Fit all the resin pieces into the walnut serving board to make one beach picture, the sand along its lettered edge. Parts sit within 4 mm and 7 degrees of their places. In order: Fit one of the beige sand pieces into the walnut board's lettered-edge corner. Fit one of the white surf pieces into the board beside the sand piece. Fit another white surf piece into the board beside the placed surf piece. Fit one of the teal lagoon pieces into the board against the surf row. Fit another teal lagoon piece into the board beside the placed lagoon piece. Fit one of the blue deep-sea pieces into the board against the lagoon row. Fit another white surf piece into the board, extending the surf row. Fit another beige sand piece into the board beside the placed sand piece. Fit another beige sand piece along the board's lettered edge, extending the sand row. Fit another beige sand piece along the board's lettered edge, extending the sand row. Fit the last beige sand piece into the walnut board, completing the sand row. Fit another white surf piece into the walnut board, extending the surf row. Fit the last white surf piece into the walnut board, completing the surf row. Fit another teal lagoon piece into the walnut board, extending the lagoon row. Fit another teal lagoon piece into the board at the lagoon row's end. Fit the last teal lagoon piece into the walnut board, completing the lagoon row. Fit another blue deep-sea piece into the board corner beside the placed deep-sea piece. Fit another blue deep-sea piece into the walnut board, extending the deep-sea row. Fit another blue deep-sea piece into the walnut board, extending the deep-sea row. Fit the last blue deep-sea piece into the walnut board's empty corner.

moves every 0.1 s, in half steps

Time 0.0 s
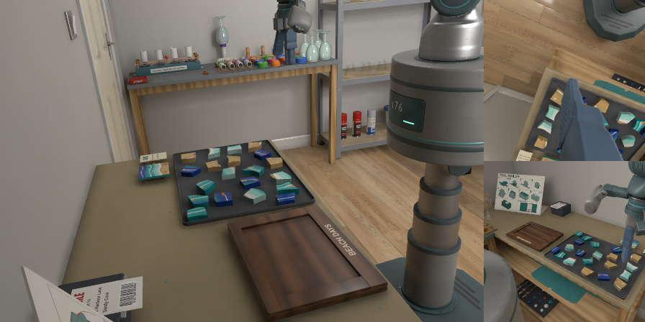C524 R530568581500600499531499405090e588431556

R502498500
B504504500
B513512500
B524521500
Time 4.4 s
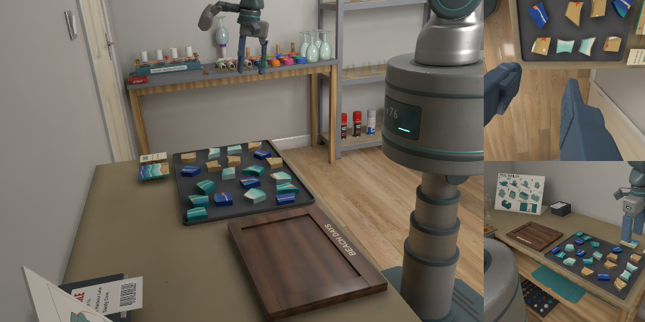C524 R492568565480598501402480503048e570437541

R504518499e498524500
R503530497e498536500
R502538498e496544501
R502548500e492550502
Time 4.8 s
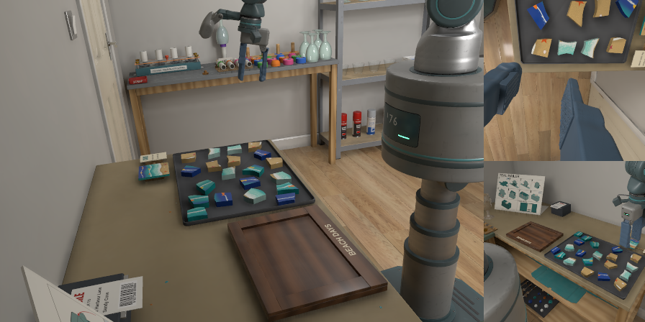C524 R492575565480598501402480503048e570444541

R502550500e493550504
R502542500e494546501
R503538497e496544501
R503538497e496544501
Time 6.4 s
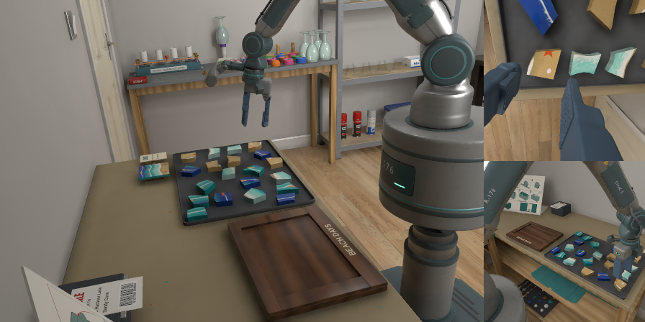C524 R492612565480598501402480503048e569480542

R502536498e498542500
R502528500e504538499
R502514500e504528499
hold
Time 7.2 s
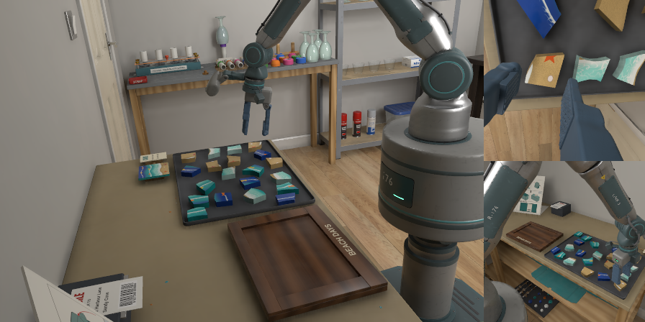C524 R492618565480598501402480503048e570487541

R502506500
R502512500
R502520500
R500524498500498502500
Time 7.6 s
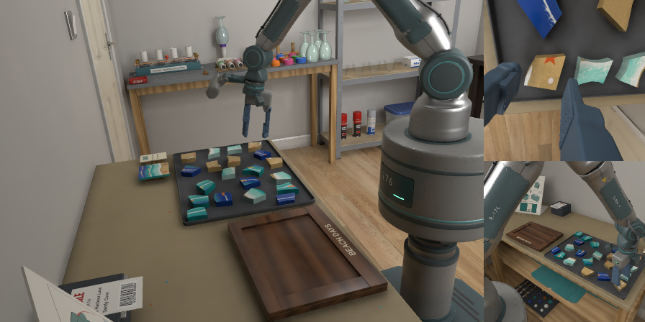C524 R492621565480598501402480503048e568489542

R502524498
R502518500
R502514500
R502514500
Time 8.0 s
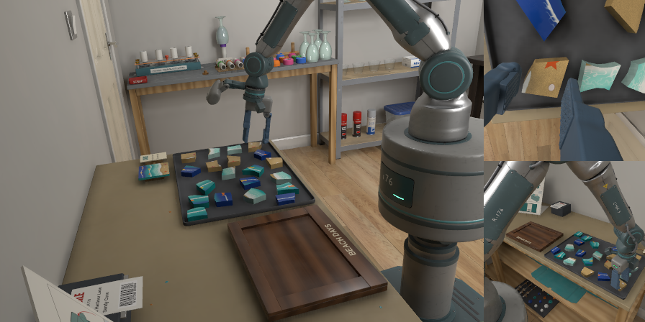C524 R492626565479598501402479502048e566491543

R502514498
R502512498
R502508500
R502502500500500500491
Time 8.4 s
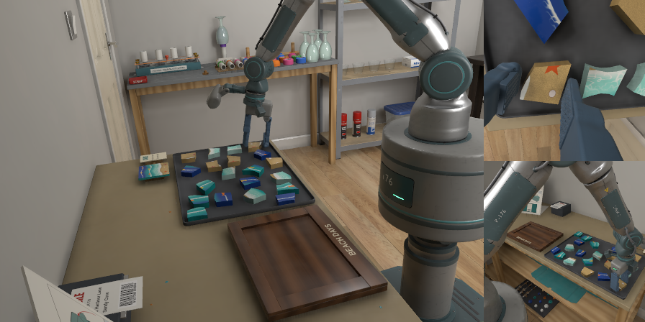C524 R492629565479598501402479502048e564492543

hold
hold
hold
hold
hold
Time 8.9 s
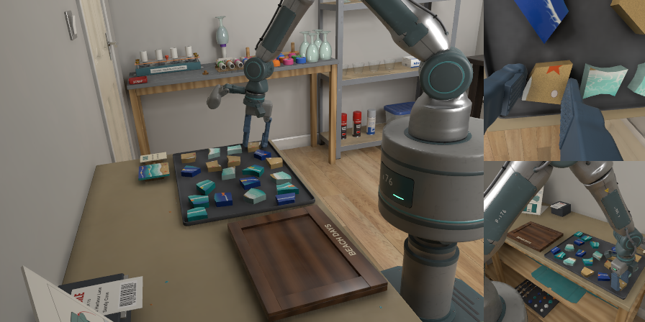C524 R492629565479598501402479502042e564493544

R502494500500500500495
R502476500
R503458495
R504452481500492502500
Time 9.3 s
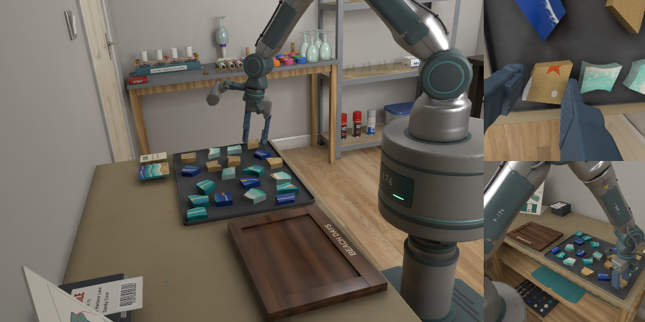C524 R492625565479598501402479502042e566490543

R508460459500482500500
R512474424500466500500
R517486390500450500500
R523494368498440500500
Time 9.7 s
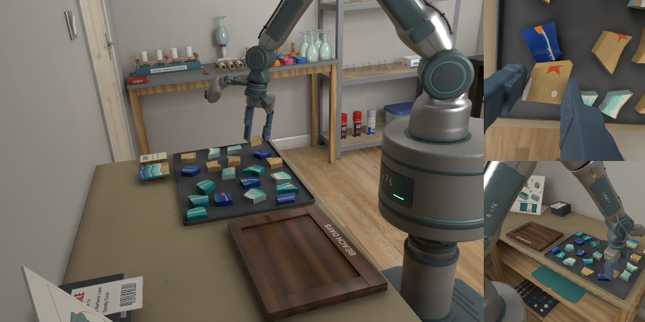C524 R494619550479598497405479479042e571486536

R525496362498436498500
R529498361498436498500
R534498362498436498500
R536498365498434498500
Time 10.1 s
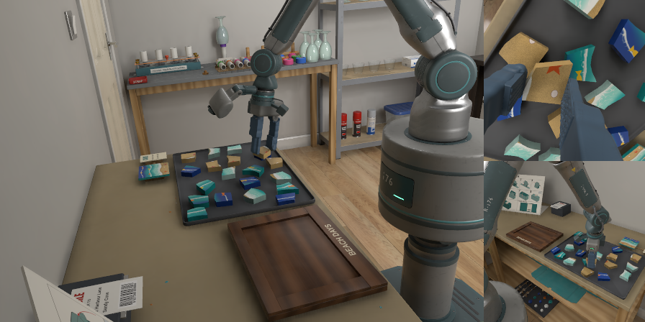C524 R500619521483598488424480438042e573483524

R539498369498434498500
R542498370498436498500
R544498372498436498500
R543498376498434498500
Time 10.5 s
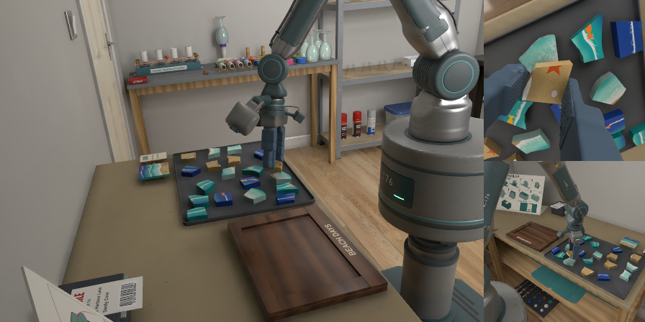C524 R508619494491598482461480410042e574482513

R544498380498434498500
R544498384498436498500
R547496387498436498500
R546496392498436498500
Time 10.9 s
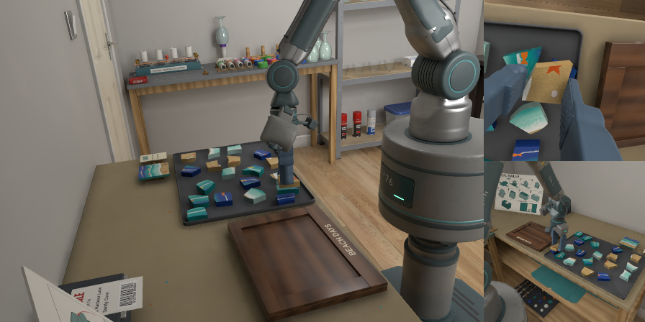C524 R518619469501598480507480402042e576483502

R545498394498436498500
R542498399498436498500
R540498403498434498500
R539498406500434498500
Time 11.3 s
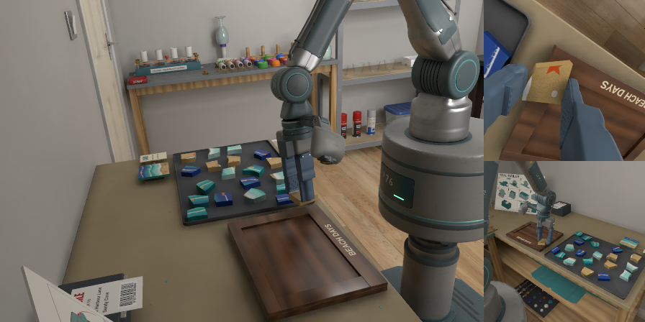C524 R527619447510598483551480416042e577485491

R539498408500436498500
R536498410500436498500
R533498415498436498500
R527498418498436500500
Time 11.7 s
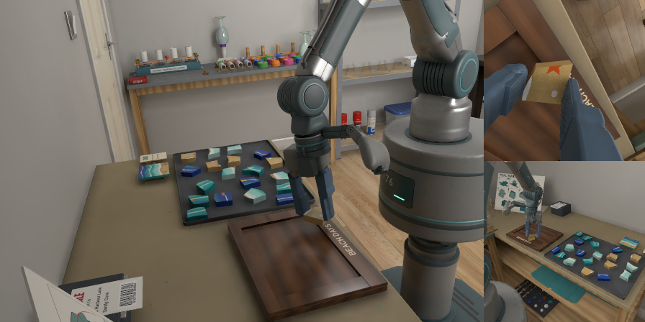C524 R535619428518598490584480449042e577490479

R525496419500438500500
R523496419500438500500
R520498420500438498500
R515500425500440498500
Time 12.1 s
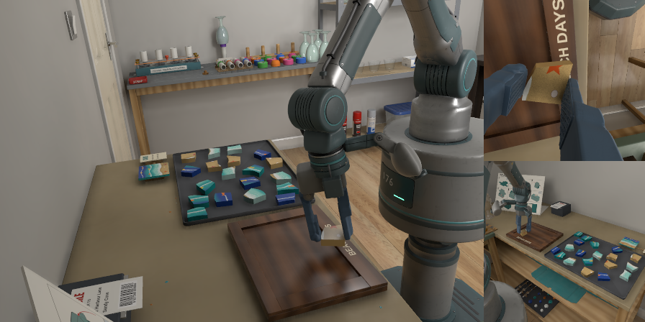C524 R540619411520598499598480493042e578497467

R510502432500444500500
R507504449498458500500
R505506468498474500500
R501502487498488500500
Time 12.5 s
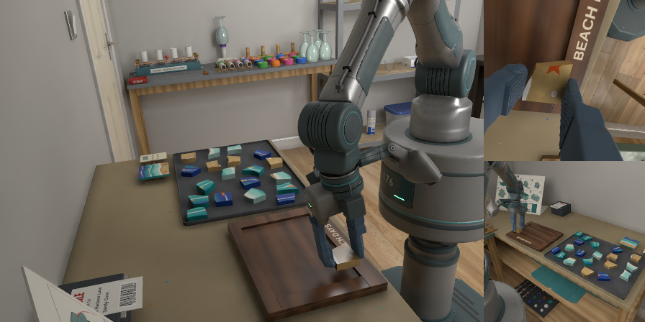C524 R542621399520598505595479524042e578505459

hold
hold
hold
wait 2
R501498504
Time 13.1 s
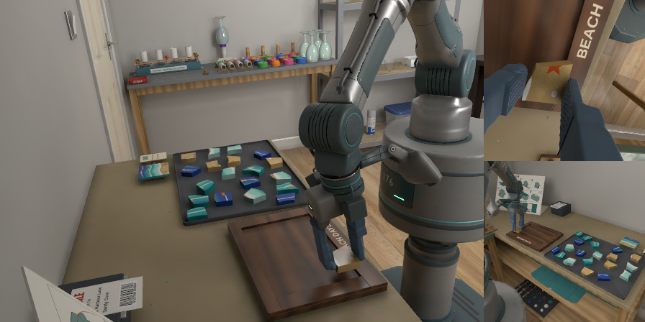C524 R541621398520598505595480525042e578505458

R501498506
hold
hold
hold
R500498500
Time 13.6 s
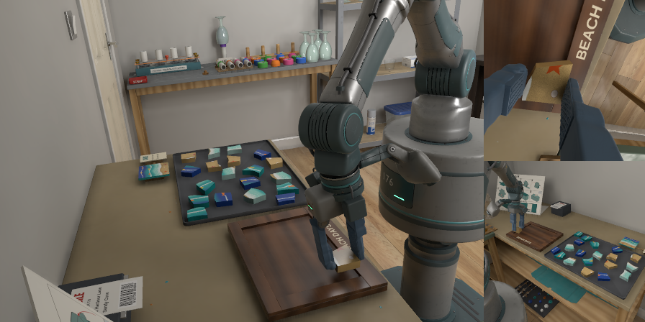C524 R541621399520598505595479525042e578505458

R500502498502502502500
R499506496
R500508498
R500508502500502500500
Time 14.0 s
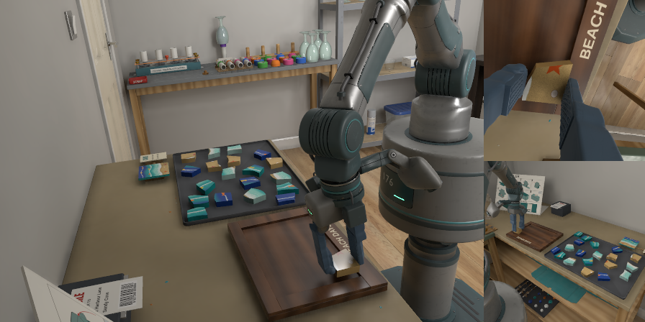C524 R541623398520598506595480524042e578506457

R502508502
R502508502
R502508502
R502508502
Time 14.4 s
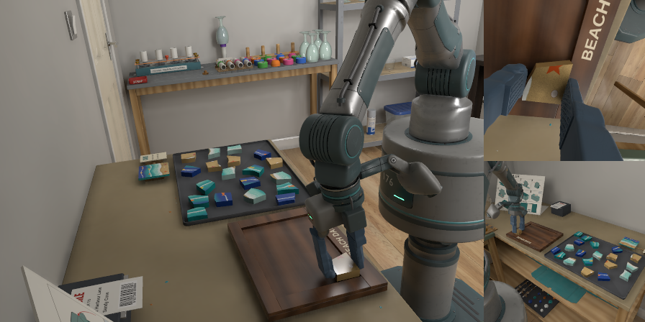C524 R541626398520598506595480523042e577507456

R502506502
R502502502500500500510
R501498504500500500504
hold
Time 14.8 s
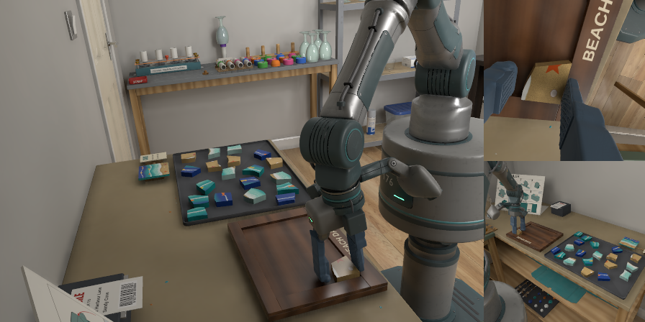C524 R541627398520598506595479523052e577508456

hold
hold
hold
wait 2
R502480502
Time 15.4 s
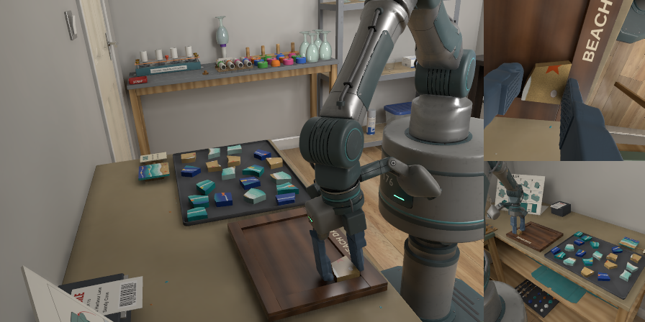C524 R541626398520598506595479523046e577508456

R501466504500500500494
R494466518
R485478536500502500500
R470486568500504500500
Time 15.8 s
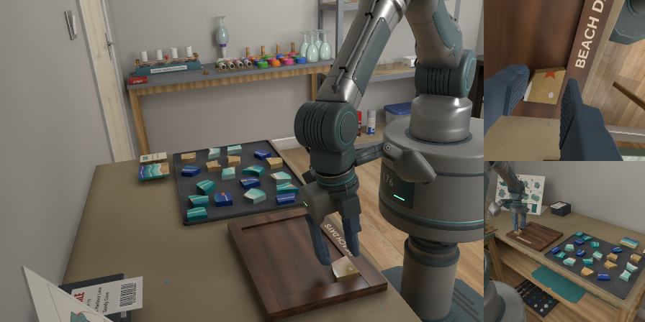C524 R539621403520598506595479522040e578504459

R457492595500506498500
R449494613500506498500
R446496620500506500500
R444496621500508500500
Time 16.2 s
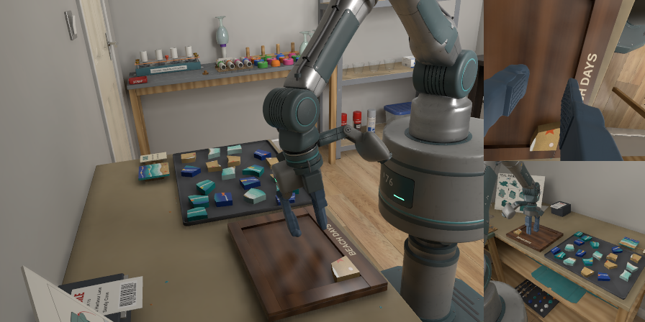C524 R528620426521598504596479518040e573498471

R444496621502508500500
R444498621502508500500
R446498620502506500500
R444496621500506500500
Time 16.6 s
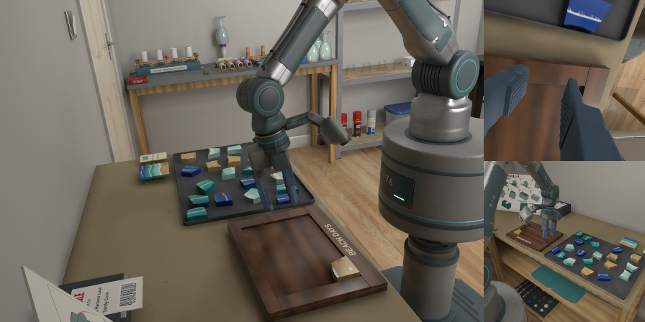C524 R515620451522598503597478513040e567496484

R444496621500508500500
R444498621502508500500
R444498621502508500500
R442498621502506500500
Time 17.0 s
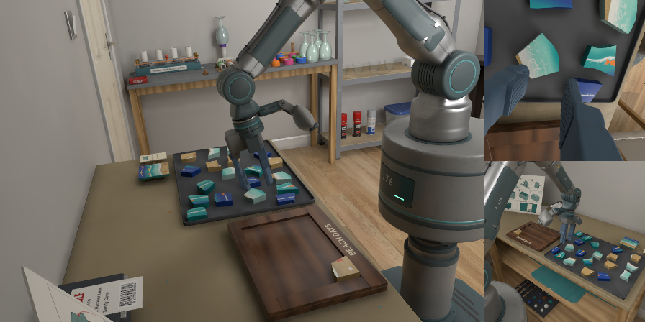C524 R503620477523597501597477507040e560496497

R444496621502506500500
R444498619502508500500
R446498618502508500500
R447502614502506500500
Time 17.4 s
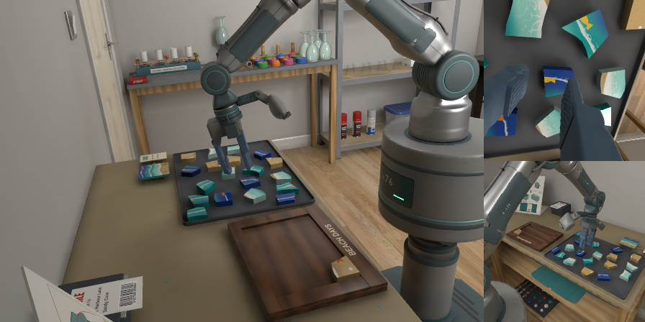C524 R491620502524597500597476502040e553500510

R451506603502506500500
R463514576
R478520548502504502500
R490512521
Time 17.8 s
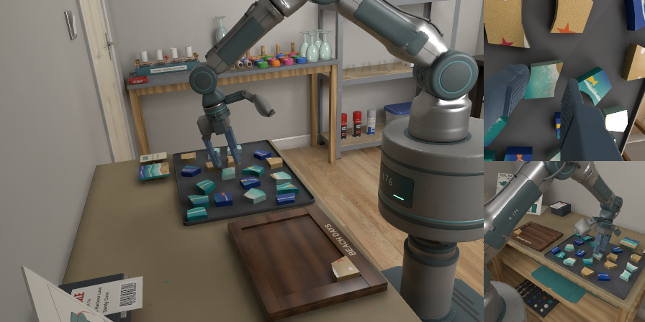C524 R483624516524597499597476499040e548506518

hold
hold
hold
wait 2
R503498497
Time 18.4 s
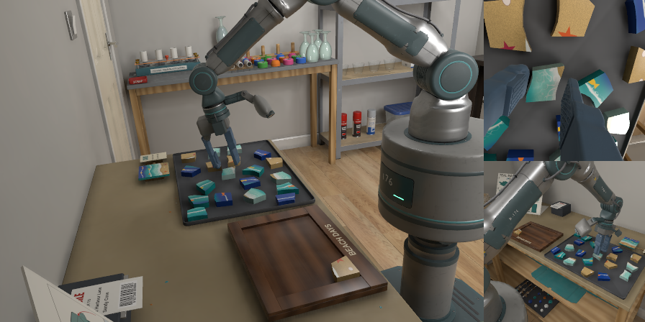C524 R483624517523597500597477499040e547506519

R503498495
hold
hold
hold
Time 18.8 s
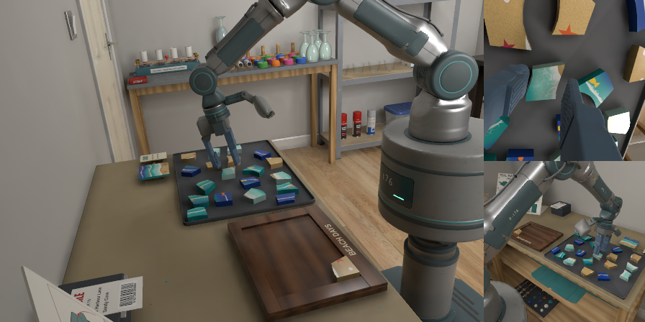C524 R483624516523597500597477499040e547506518

R502512498498500498500
R503524495496500499500
R503524495
R502514498498498500500
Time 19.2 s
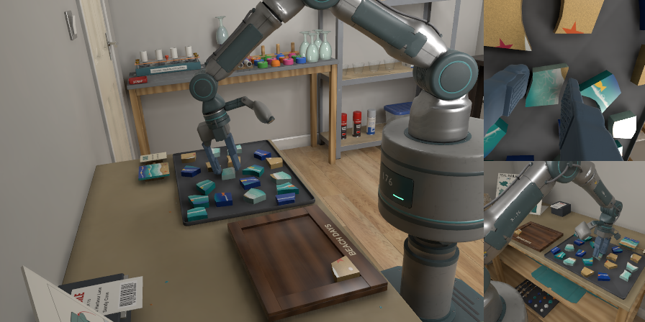C524 R483628515524597498597476499040e546509519

R502506500
R502502500500500500491
hold
hold
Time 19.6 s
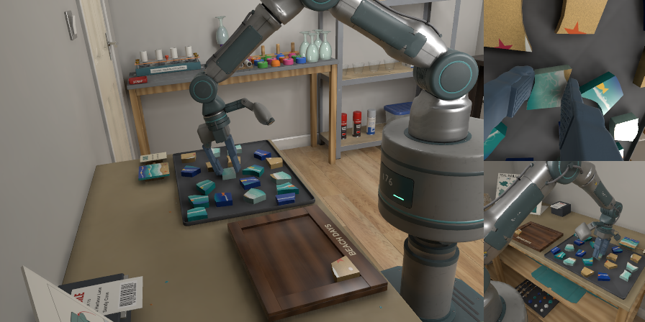C524 R483629515524597498597476500034e545509519

hold
R502494500
R502476500500500502495
R503456497
R510450481
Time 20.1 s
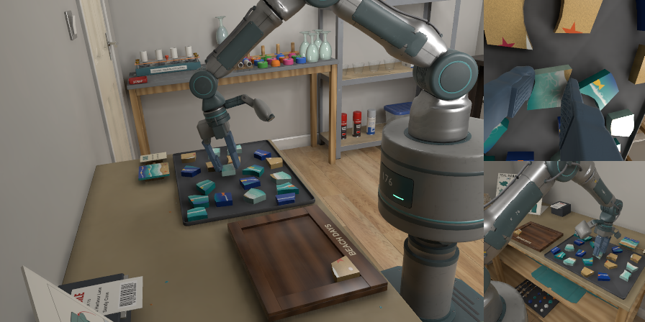C524 R483625515523597498597477500034e547507519

R518458461
R529474424
R541486395
R551494374500498500500
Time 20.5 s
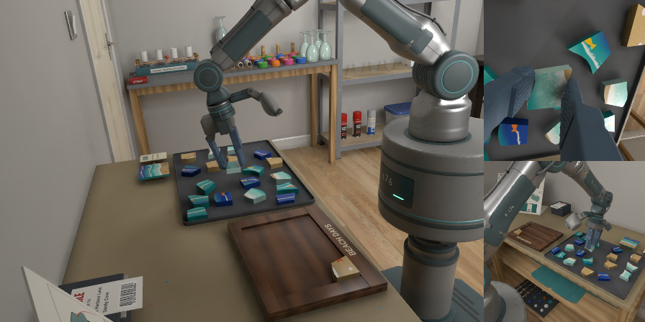C524 R489619501523597498597477500034e552501512

R555496367
R554498363
R554498363498498500500
R553498366
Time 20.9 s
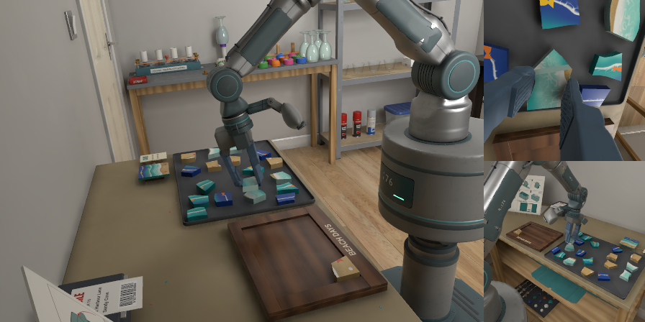C524 R500619473523597499597477501034e558498497

R553498366
R553498366500498498500
R552498364
R552498364
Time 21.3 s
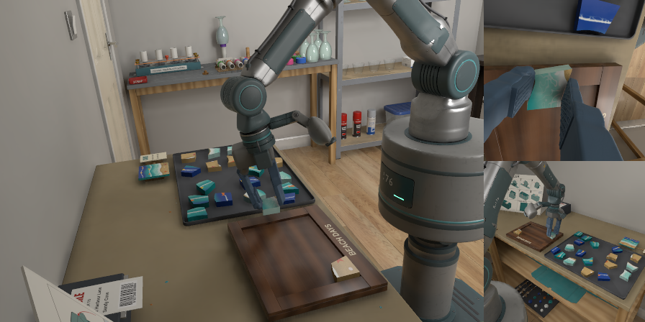C524 R511619444524597500597476502034e563499483

R553498366498500500500
R553498366498498500500
R551498368
R550500373
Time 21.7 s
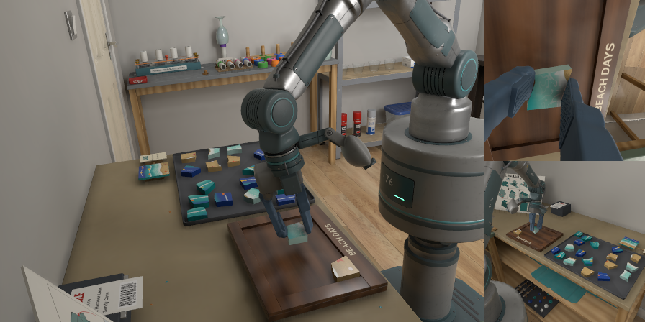C524 R523619416524597501597476503034e568504468

R544500384
R534504413
R521506446498498500500
R509504476
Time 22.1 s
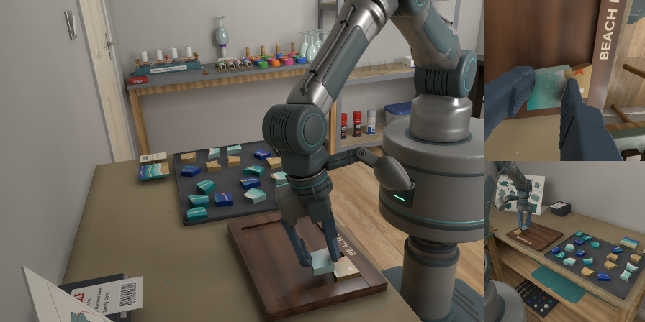C524 R530621397524597501597476504034e571511458

R503500493498500500500
hold
hold
hold
hold
